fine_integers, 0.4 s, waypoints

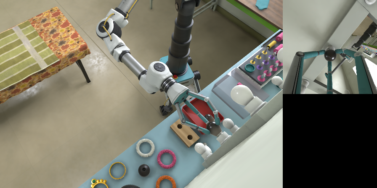R 799 -302 461, 94 34 1, -34 94 -10, 38, tips 0 -24 199, 24 13 199, -22 12 199. Base. Camera 973 -588 1194, -46 12 -88, 32 95 -4
79935,-30209,46135,-3491,15263,1918,3777,0,-2415,19874,2350,1284,19898,-2188,1193,19865,0,0,0

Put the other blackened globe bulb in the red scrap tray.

79727,-30136,45854,-10810,11779,-6113,2325,0,-465,19267,132,-389,19005,112,45,19067,-9,-6,-1
